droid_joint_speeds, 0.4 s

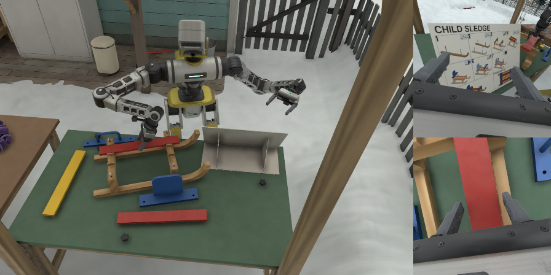R joints 81 64 -92 130 -113 111 151, 335 -328 132, 3 -49 -87, -100 -6 0, 70. L joints -21 40 59 108 124 -90 121, 317 404 264, 59 -78 -19, -80 -60 -3, 110. Torso joints 334. Base. Camera 1550 -228 1318, -70 15 -69, 18 98 2

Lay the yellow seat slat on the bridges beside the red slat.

[0.13, 0.04, 0.13, -0.08, 0.15, 0.04, -0.26, 0.36, 0.00, 0.00, 0.00, 0.00, 0.00, 0.00, 0.00, 0.00, 0.000, 0.000, 0.000, 0.000]
